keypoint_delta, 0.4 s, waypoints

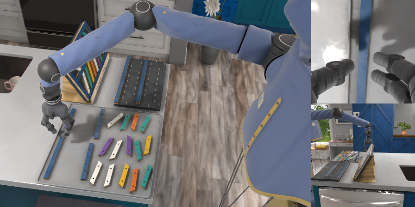R -359 1148 1043, 1 100 0, 99 -1 -11, 26, tips 0 -25 177, 15 24 179, -15 23 178. Base. Camera 2149, 4 67 74, 100 -6 0

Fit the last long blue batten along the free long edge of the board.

R503546500496501500505501499t500501499i500500500m500500500 B500500500
